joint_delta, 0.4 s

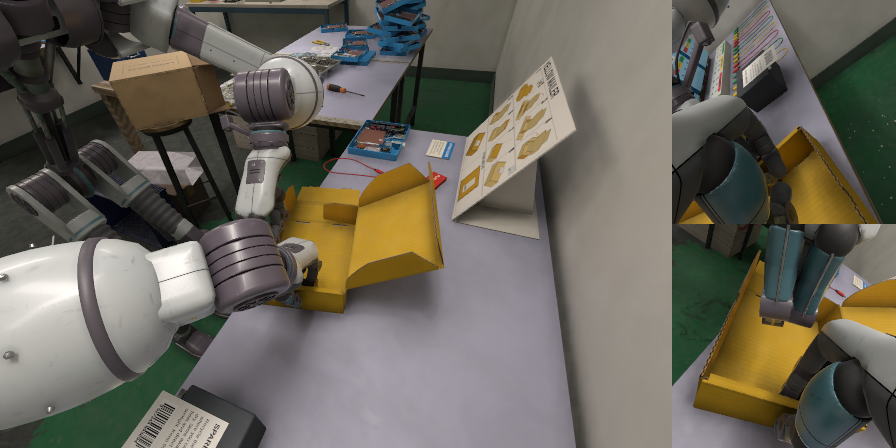R joints 95 51 -81 99 101 -60 -49, 673 -152 46, -3 -4 -100, 2 100 -4, 4, tips 16 46 151, 26 67 153, 6 73 152. L joints 81 29 -62 116 60 -76 -12, 608 -82 111, 16 8 -98, -13 99 6, 0, tips 24 -45 133, 26 -75 138, 9 -54 93. Torso joints 429. Base. Camera 878 -413 533, -29 66 -70, 93 36 -5

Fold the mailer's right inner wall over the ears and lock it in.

R502524483542435561631496t516529488i503480491m500490495 L460600569528645550400500t500499500i501503498m500500499 B500500500
